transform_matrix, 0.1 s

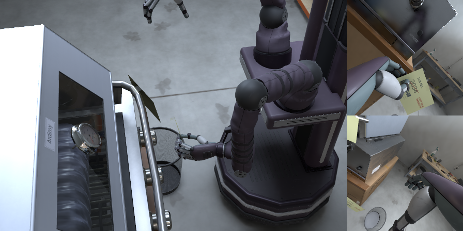R 533 -15 1124, 0 0 -100, 100 0 0, 114, tips 15 -24 137, 21 109 141, 4 109 141, -13 110 136, -28 111 118. L 511 193 710, 49 -86 -15, -87 -50 3, 0, tips 19 -53 131, 21 -62 140, 3 -61 139, -13 -81 136, -27 -83 121. Camera 724 1385 2099, -10 -68 -73, -99 16 -1
right matrix: 0.000 1.000 -0.001 0.533 1.000 0.000 -0.002 -0.015 -0.002 -0.001 -1.000 1.124; gripper: 0.114; thumb: 0.015 -0.024 0.137; index: 0.021 0.109 0.141; middle: 0.004 0.109 0.141; ring: -0.013 0.110 0.136; little: -0.028 0.111 0.118
left matrix: 0.098 -0.868 0.487 0.511 -0.119 -0.496 -0.860 0.193 0.988 0.026 -0.152 0.710; gripper: 0.000; thumb: 0.019 -0.053 0.131; index: 0.021 -0.062 0.140; middle: 0.003 -0.061 0.139; ring: -0.013 -0.081 0.136; little: -0.027 -0.083 0.121

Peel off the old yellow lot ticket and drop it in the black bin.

right matrix: 0.000 1.000 -0.001 0.533 1.000 0.000 -0.001 -0.015 -0.001 -0.001 -1.000 1.124
left matrix: 0.143 -0.887 0.439 0.522 -0.187 -0.460 -0.868 0.126 0.972 0.042 -0.231 0.674; thumb: 0.020 -0.057 0.129; index: 0.020 -0.057 0.139; middle: 0.003 -0.059 0.139; ring: -0.012 -0.081 0.136; little: -0.027 -0.082 0.121
